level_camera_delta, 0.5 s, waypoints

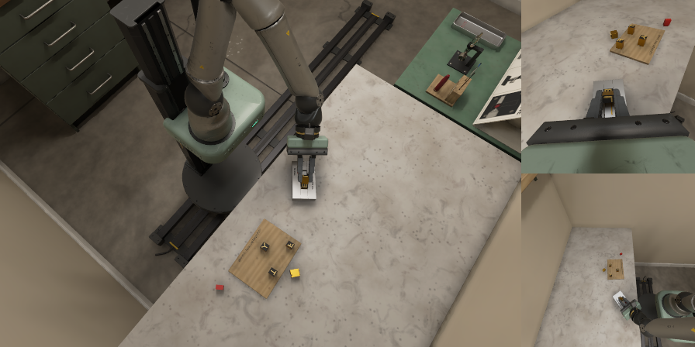R 129 875 310, -1 61 -79, -100 0 1, 19. Camera 1790, 0 94 35, 100 0 0

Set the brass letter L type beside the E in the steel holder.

R503484503500500513481
